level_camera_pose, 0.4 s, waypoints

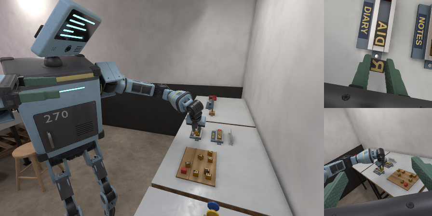R -299 86 412, 82 7 57, 56 13 -82, 110. L 207 494 875, 18 89 41, 92 0 -39, 24. Base. Camera 578, -1 36 93, 100 3 0
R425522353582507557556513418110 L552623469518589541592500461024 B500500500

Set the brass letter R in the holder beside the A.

L560625489516589542594499465015
